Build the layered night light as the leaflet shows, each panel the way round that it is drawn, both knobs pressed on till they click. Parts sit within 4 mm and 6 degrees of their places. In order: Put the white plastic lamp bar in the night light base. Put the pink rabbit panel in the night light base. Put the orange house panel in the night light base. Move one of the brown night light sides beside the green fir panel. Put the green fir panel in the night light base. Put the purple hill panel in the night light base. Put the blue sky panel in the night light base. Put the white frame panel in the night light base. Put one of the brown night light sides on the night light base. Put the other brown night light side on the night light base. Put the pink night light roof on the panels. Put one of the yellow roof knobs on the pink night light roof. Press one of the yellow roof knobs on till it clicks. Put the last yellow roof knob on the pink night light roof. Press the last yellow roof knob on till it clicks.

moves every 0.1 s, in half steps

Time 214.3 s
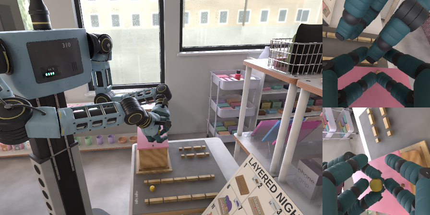C524 R497609426542569558479570432018t519483631i519518632m481517631r481483632e405561362 L492614433485550414404471499013t519514631i519484630m481494628r481507628e426599493

Ri500496499
Rt500504499i500493498m500494498r500506498
Rt500506497i500489496m500489496r500511496
Rt500508496i500488495m500487494r500514494
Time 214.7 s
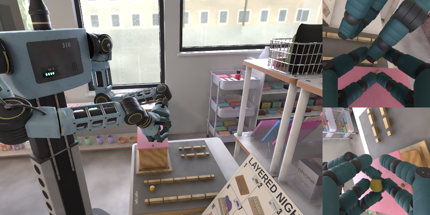C524 R497609426542570558479570432004t519489630i519509629m481515631r481484631e405561362 L492614433485550414404471499013t519514631i519485630m481494628r481507628e426599493

hold
Rt500503499m500488495
Rt500501500i500498499
Rt500496502i500506503m500497499r500504499
hold
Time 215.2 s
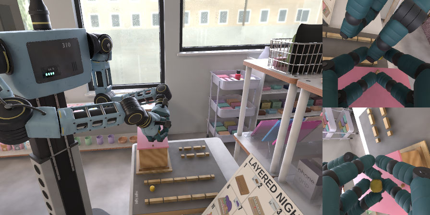C524 R497609426542569558479570432001t519490629i519508628m481515631r481485631e405562362 L492614433485550414404471499013t519514631i519485630m481494628r481507628e425599493

Rt500498501i500503501m500494498r500506498
Rt500503499i500496498m500489496r500512496
Rt500504498i500493497m500487495r500513495 Lt500494498i500510496m500503498r500496498
Lt500498500i500503499m500501500r500499500
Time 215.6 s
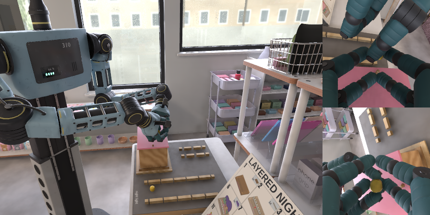C524 R497609426542569558479570432000t519492628i519506628m481515631r481485631e405561362 L492614433485550414404471499014t519514631i519485630m481494628r481507628e426599493

Lt500501500i500499500m500499500r500501500
Ri500498499 Lt500503500i500497500m500497500r500503500
Rt500496502i500506503m500496499r500504499 Lt500505499i500495500m500495500r500505500
Ri500506502 Lt500508499i500492500m500488501r500511501
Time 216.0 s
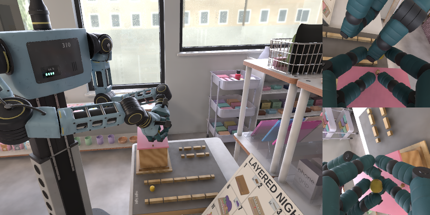C524 R497609426542570558479570432001t519490629i519507629m481515631r481485631e405561362 L492614433485550414404471499022t519519631i519481631m481490628r481511628e426599493

Rt500498501i500503501m500494498r500506498 Lt500506500i500495500m500487502r500511502
Rt500503499i500496498m500489496r500511496 Lm500489502r500510502
Rt500505498i500493497m500487495r500513495
hold
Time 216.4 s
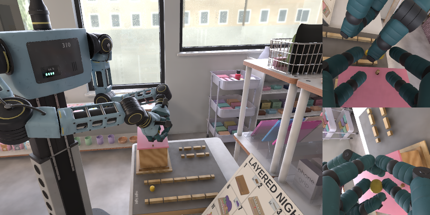C524 R497609426542570558479570432000t519492629i519506628m481515631r481485631e405561362 L492614433485550414404471499030t519524631i519477631m481479630r481521630e426599493

Rt500502499 L498498502m500498501r500502501
Rt500499501i500502501m500492497r500508497 L497496512
Rt500496501i500506502m500497498r500504498 L498494524
L501488536
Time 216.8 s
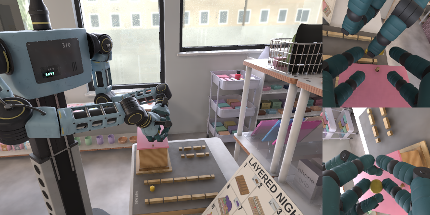C524 R497609426542569558479570432003t519490629i519508629m481515631r481485631e405561362 L493614435486550414404471499030t519524631i519477631m481477631r481523631e425599494

Rt500500499i500500499m500492497r500509497 L502482546e510502537
Rt500504498i500494497m500487495r500513495 L505478555e513500553
R496498502r500512495 L504478565496502496500e513498572
R496496502492496497500 L501486576491506491500e505494577
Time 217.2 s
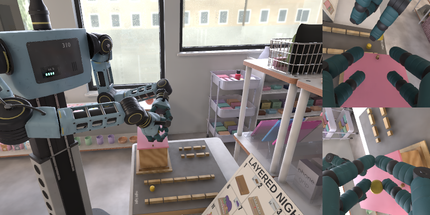C524 R497609426542570558479570432000t519492628i519506627m481515630r481486630e405561362 L494611444486549414404472500030t519524631i519477631m481477631r481523631e427599501

R494494503482490494500 L500496586483508484500e497492570
R491492505475482492500 L498504588480510482500e493488572
R489494507469478491500t500496502i500506503m500496499r500503499 L496508584480510480500e494486564
R489494507465476489500 L495508570484510482500
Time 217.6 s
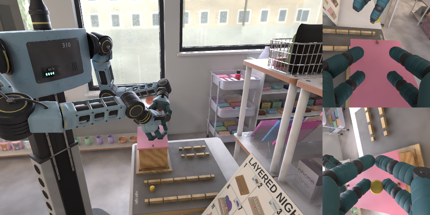C524 R496608427541575553488562422000t519491628i519506627m481515630r481486630e407558362 L494611457486542410402481506030t519524631i519477631m481477631r481523631e426598513

R489498507463476488500t500498501i500503501m500494498r500505498 L497506552487508487500
R489498507465476487500t500503499i500496498m500489496r500511496 L497504530
R487500507465476485500t500505498i500493497m500487495r500512495
R487502507466476483500
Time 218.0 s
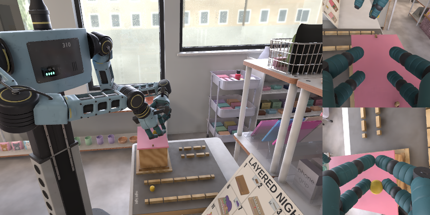C524 R495609428540582542503545411000t519491629i519507627m481515630r481485630e410554362 L494612464485538409401487511030t519524631i519477631m481477631r481523631e425597517

R485504507466476483500t500502499 L496498500
R485506509468476481500t500498501i500502501m500492498r500508498
R485508509468474481500t500496501i500506502m500497499r500503499
R485512509468474479500t500496501
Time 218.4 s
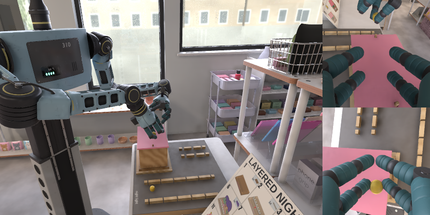C524 R493610429544584531522523405003t519489629i519508628m481515631r481485631e411551363 L494612464485538409401487511030t519524631i519477631m481477631r481523631e425597517

R483514506470476479500t499500500i500499500m500492497r500508497
R483522506472476479500t500504498i500494497m500487495r500513495
R483526506476480480500
R487530505481484484500t500503499i500496498
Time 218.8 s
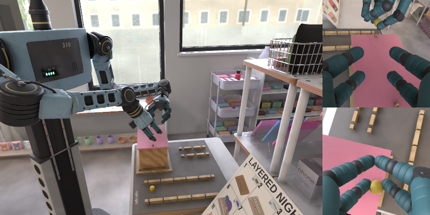C524 R491614430550583523536505407000t519491628i519505627m481514630r481486630e412550363 L494612464485538409401487511030t519524631i519477631m481477631r481523631e425597517

R490530503
R494522501494496495500i500498500
R496512500498498498500t500496502i500506503m500497499r500503499
hold
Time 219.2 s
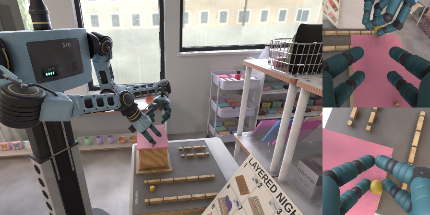C524 R491617431552582522539500408001t518490629i519508628m481515631r481485631e412552364 L494612464485538409401487511030t519524631i519477631m481477631r481523631e425597517

Rt500498501i500503501m500494498r500505498
Rt500503499i500496498m500489496r500511496
R496498500t500505498i500493497m500488495r500512495
hold
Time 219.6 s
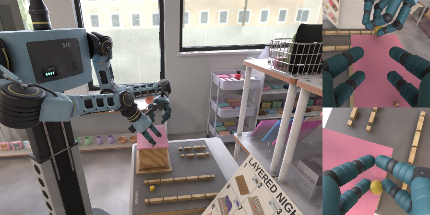C524 R491617430552582522539500408000t518492629i519506627m481514630r481486630e412552364 L494612464485538409401487511030t519524631i519477631m481477631r481523631e425597517

Rt500502499
R498502500500500496500t500498501i500502501m500492498r500508498
R500508500503500494500t500496501i500506502m500497499r500503499
R500512500503500494500t500496501
R498514498t500501500i500499500m500492497r500508497
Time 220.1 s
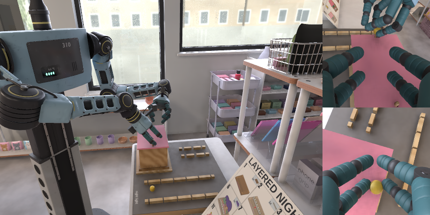C524 R491618431554581523539500408005t518489629i519509629m481515631r481485631e411553364 L494612464485538409401487511030t519524631i519477631m481477631r481523631e425597517

R498514498500500496500t500504498i500494497m500488495r500513495
R498512500
R498508500i500496498
Rt500501500
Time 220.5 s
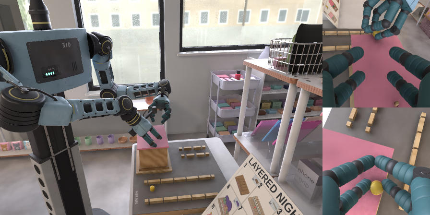C524 R491621430555580523539500408000t518492628i519506627m481514630r481486630e411555364 L494612464485538409401487511030t519524631i519477631m481477631r481523631e425597517

Rt500499501i500502501m500492497r500507497
Rt500496502i500506503m500497499r500503499
Rt500497501i500504502m500495498r500505498
Rt500502499i500498499m500490496r500510496
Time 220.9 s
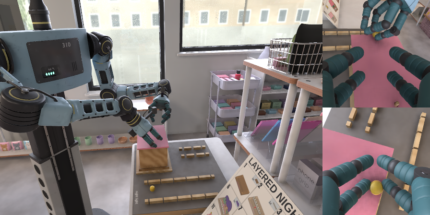C524 R491621430555580523539500408004t518489629i519509629m481515630r481485630e410555364 L494612464485538409401487511030t519524631i519477631m481477631r481523631e425597517

Rt500502499i500497499m500491497r500509497
Rt500497501i500503501m500497499r500503499
Rt500490503i500512503m500505501r500495501
Rt500488502i500514503m500507501r500493501
Rt500492501m500507501r500493501
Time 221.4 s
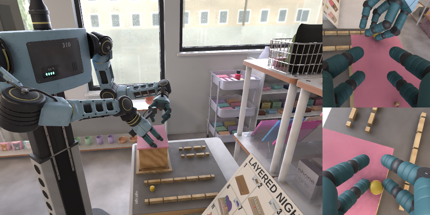C524 R491621430555580523539500408013t518484631i519514630m481517631r481484631e410555364 L494612464485538409401487511030t519524631i519477631m481477631r481523631e425597517

Rm500504500r500494500
Rr500495500
R496500500r500496500
R496494500
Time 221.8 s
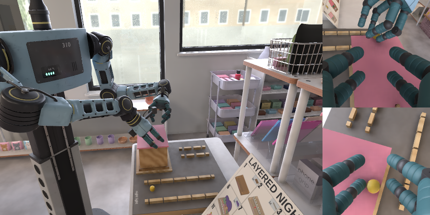C524 R491621430555580523539500408026t518479631i519521631m481522631r481477631e410555364 L494612464485538409401487511030t519524631i519477631m481477631r481523631e425597517

R496482500
R494470499r500499501
R492464497r500502500e503478490
R490470497e501476488
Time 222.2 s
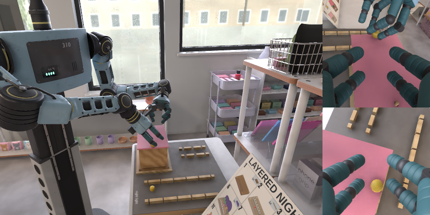C524 R491617430555580523539500408026t518479631i519521631m481522631r481476631e410553363 L494612464485538409401487511030t519524631i519477631m481477631r481523631e425597517

R492482497e503484494
Re502492498
hold
hold
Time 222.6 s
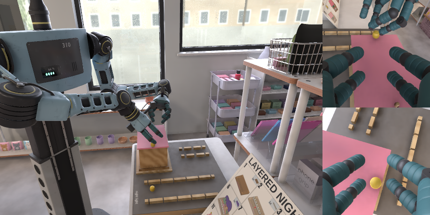C524 R490615430555580523539500408026t518479631i519521631m481522631r481478631e411551362 L494612464485538409401487511030t519524631i519477631m481477631r481523631e425597517

hold
Rt500505500i500495500m500496500r500505500
hold
Rt500505500i500495500m500496500
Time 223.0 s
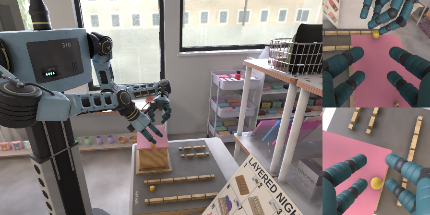C524 R490615430555580523539500408020t518482631i519518631m481519631r481481631e411551362 L494612464485538409401487511030t519524631i519477631m481477631r481523631e425597517

Rt500505500i500495500m500496500r500505500
Rt500505500i500495500m500496500r500505500
Rt500505500i500495500m500496500
Rt500505500i500495500m500496500r500505500
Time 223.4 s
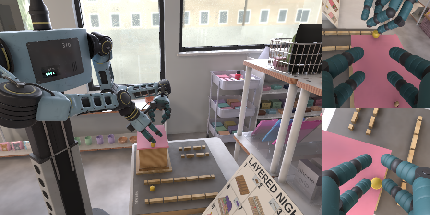C524 R490615430555580523539500408009t518488631i519513631m481515631r481486631e411551362 L494612464485538409401487511030t519524631i519477631m481477631r481523631e425597517

Rt500505500i500495500m500496500r500505500
Rt500505500i500495500m500496500
Rt500505500i500495500m500496500r500505500
Ri500496500m500496500r500505500
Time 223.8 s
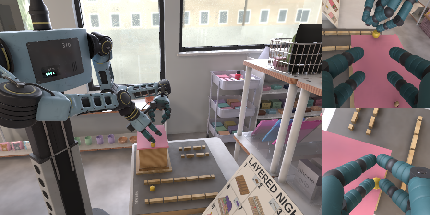C524 R490615430555580523539500408000t518493631i519508631m481511631r481490631e411551362 L494612464485538409401487511030t519524631i519477631m481477631r481523631e425597517

Rm500496500r500505500
Rm500496500
Rm500499500r500501500
Rt500505498i500492497m500495498r500505498
hold
hold
Ri500493497m500496498
hold
Rt500504498i500494497
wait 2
R498500500
R498504500t500503498i500494497
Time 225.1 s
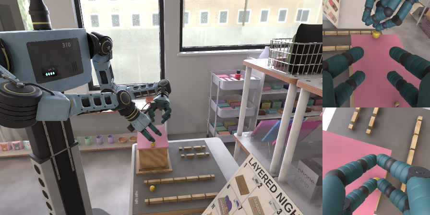C524 R490615430555580523539500408000t518495631i519507632m481507631r481495631e411551362 L494612464485538409401487511030t519524631i519477631m481477631r481523631e425597517

R498506500
R496508500i500495497
R496508500
R498508502
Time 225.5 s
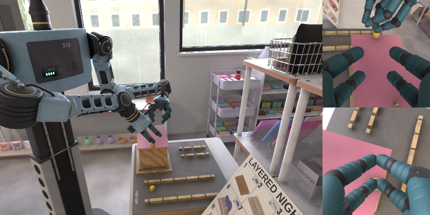C524 R490617430555580523539500408000t518494631i519507631m481507631r481495631e411551362 L494612464485538409401487511030t519524631i519477631m481477631r481523631e425597517

R498510502t500503499i500495498
R498510500r500504498
R498512498
R498512498
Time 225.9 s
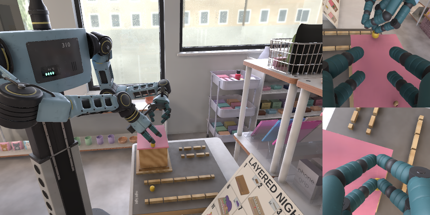C524 R490617430556580523539500408000t518494631i519507631m481508631r481495631e411552363 L493612464485538409401487511030t519524631i519477631m481477631r481523631e425597517

Ri500495498
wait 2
Ri500496498
hold
R498512500t500502499
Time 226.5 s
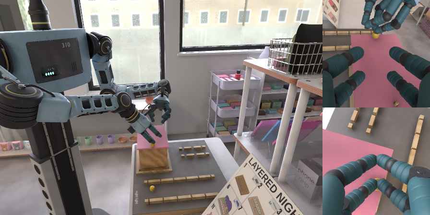C524 R490617430555580523539500408000t518494631i519507631m481508630r481495630e411552363 L494612464485538409401487511030t519524631i519477631m481477631r481523631e426597517

R498514500
R500516500
R500518500
hold
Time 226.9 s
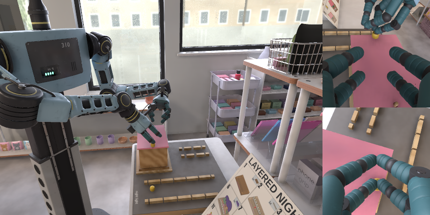C524 R490617431556580523539499408000t518494631i519507631m481508630r481495630e411552363 L493612464485538409401487511030t519524631i519477631m481477631r481523631e426597517

hold
hold
R498510496
R496502496
R496494496
